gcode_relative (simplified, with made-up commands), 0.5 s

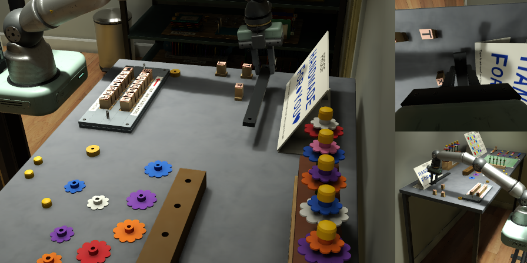R 780 -54 70, 16 0 -99, 99 0 16, 27. Base. Camera 927 -1307 668, -22 82 -53, 97 24 -3

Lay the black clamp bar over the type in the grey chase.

G91 G1 X-29.6 Y0.8 Z8.2 A0.0 B0.0 C0.0 S0.1
